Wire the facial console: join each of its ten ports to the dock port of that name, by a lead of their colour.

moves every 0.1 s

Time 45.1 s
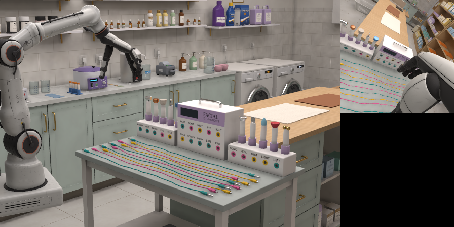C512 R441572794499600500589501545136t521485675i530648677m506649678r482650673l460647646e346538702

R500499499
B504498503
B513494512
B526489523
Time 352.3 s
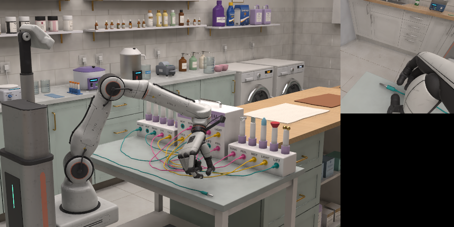C512 R534668712531591471431500428013t524542655i525592657m509561605r486557593l469555585e440576733

R502515490500503500500
R502509496
hold
hold
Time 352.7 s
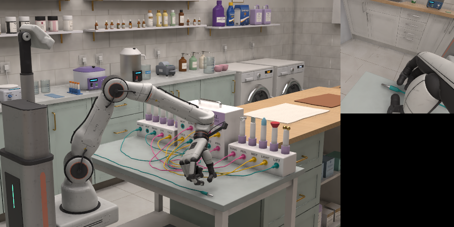C512 R535673709530591470429500430013t524542655i525592657m509561605r486557593l469555585e442578733

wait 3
R499499501
hold
hold
R499499500
hold
hold
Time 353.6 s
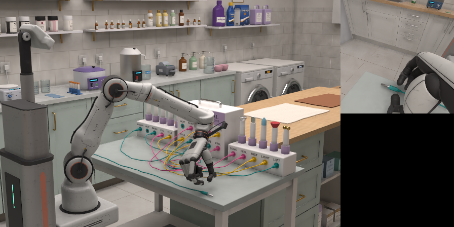C512 R535673710530591470429500430013t524542655i525592657m509561605r486557593l469555585e442578733

R496504496t500501500i500499500
R493508492t500503499i500497499m500501499r500500499l501500499
R492512491t500502500i500498500m500501500r500500501l501500500
R493513493t500501499i500499499r500500501
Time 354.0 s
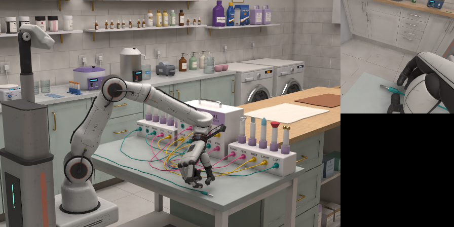C512 R532676707530591470429500430010t525544654i525590656m509562605r486557593l470555584e441577732

R495513495t501504498i501496498m500500498r500500498l500500498
R497510498t500503500i501495500m500500501r500501500l500501500
R499507499t499503501i500497501r500500501l500500501
R500504500t499502501i500497501l500500501
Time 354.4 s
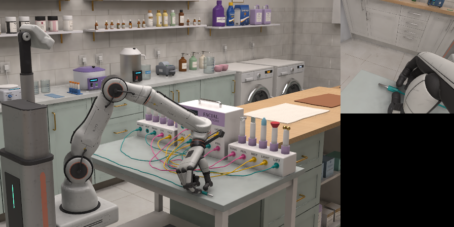C512 R531681706530591470429500430005t525547654i525586656m509562605r486557594l470556584e442577732

Rt500503500i500496500
R499500500t500503500i500495500
Rt500503500i500495500
Rt500503500i501495500
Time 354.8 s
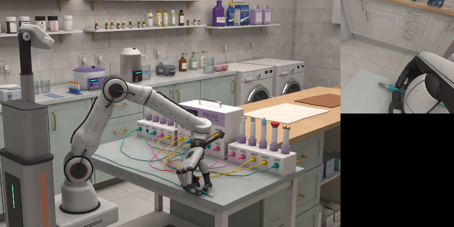C512 R531681706530591470429500430000t524551655i526581657m509562606r486557594l470556585e442578732

Rt500503500i500495500
Rt500500499i500499499
Rt501503498i501497498m500500497r500500497l501500498
Rt501507496i501493496m500499495r500500496l501501496
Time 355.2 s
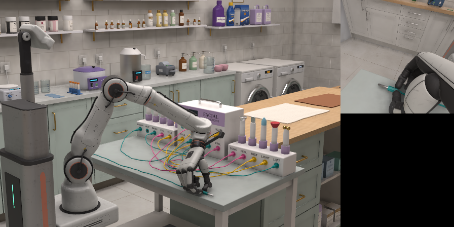C512 R531681706530591470429500430000t524551655i526579657m509562605r486557594l470556585e442578732

R500498500t501508496i501493496r500500496
R499492501t501509496i501492496m500500495r500500496l501501496
R498485502t501506498i501494498m500500495r500500496l501501497
R499476505499499500500t501504499i501496499m500500496r500500496l500501497
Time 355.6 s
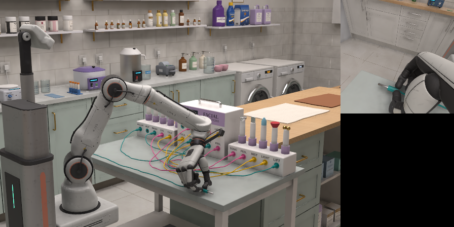C512 R531679706530591470429500429000t524552654i526579656m509562599r486557588l470557580e441577732

R501469510499497500500m500500496r500501496l500500497
R507467522500493500500i501496498m500500496r500501496l500501497
R513469532500488500500t500505497i500495497m500500496r500501496l500501497
R517470540499485500500t501506497i501494497m500501496l500501497
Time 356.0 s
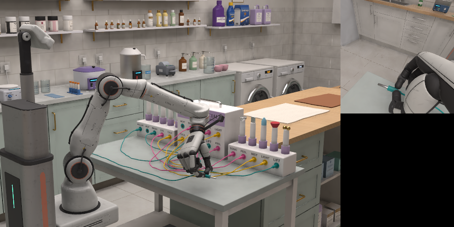C512 R534665715533591474437500422000t525552655i526579657m510561593r486558583l470558575e437575734

R518472541499485500500t500507497i501493496r499501498
R518473542499484500500t501508497m500502498r499502498l500501498
R518473541499484500500t501509496i502492495
R518473542500484499500r500502499
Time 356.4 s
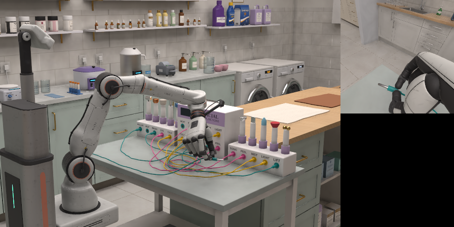C512 R543653734537591480457498410000t524552655i526579657m510564589r486559580l469560572e436576738

R516474543500484499500r500502499
R511476546500482499500
R504480548500482499500
R495485549500482499500
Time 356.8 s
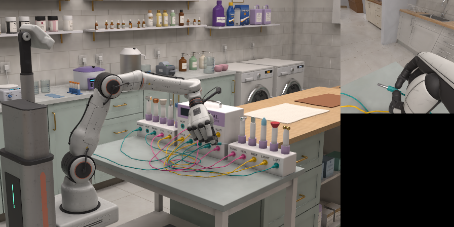C512 R548644751541591488477497403000t524552655i527578657m510564589r486561579l469560572e435576742

R486492549500482499500
R478497548500483499500
R472501545500484500500t501508496i501493496
R469504545500485500500t501509496i501492496
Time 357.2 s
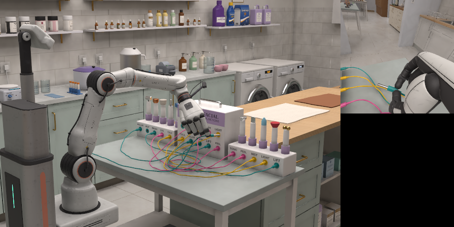C512 R542641773543590498503496400000t524552655i527578657m510564589r486561579l469560572e427574743

R470504543501485500500t501508496i501493496
R470505544501485500500t501507497m500500499
R470504543501485500500t501508496
R470504543500485501500t501509496i501492496
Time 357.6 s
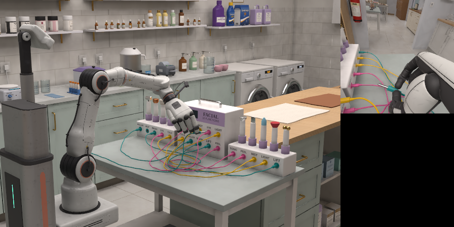C512 R527644795543590508527495404000t524552655i526578657m510564589r486561579l469560572e420572743

R470504543500485501500
R470505543501486501500
R471505543501486501500
R471504543500485500500
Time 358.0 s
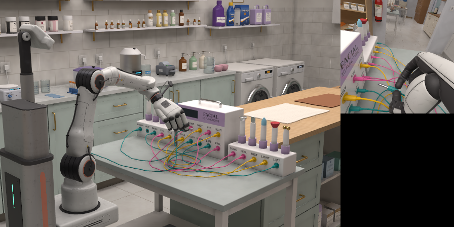C512 R514646815540590516547495412000t524552655i526579657m510564588r486561579l469560572e416572745

R471504543500485500500
R471504543501485501500
R474505542501486501500
R485507539501488501500
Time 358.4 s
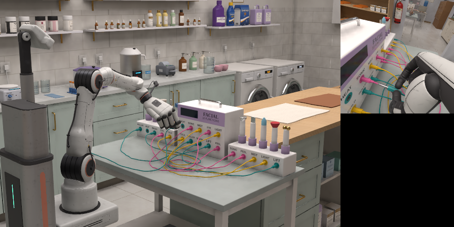C512 R502648834536590523564494424000t524552655i526579657m510564588r486561579l469560572e414572749

R498509535501492501500
R508509524501496501500
R511507515501498500500
R508503505
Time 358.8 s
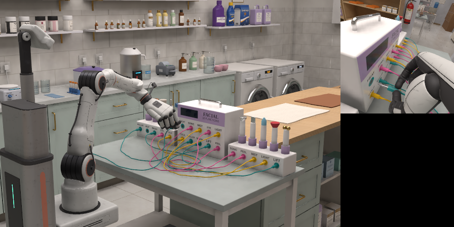C512 R503652846533591525570494429000t524552655i526579657m510564588r486561579l469560572e417575756

R503500501t501507497i501493496
Ri501494496
Rt501504498i501497498
Rm500500501
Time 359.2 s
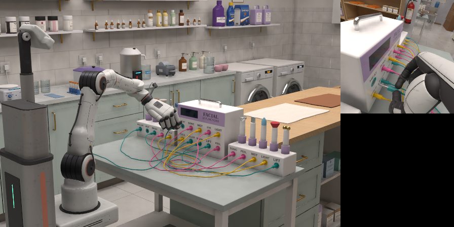C512 R504652847533591526570495429000t524552655i526579657m510564588r486561579l469560572e417576757

Rl501500501
R501499497r500500501
hold
hold
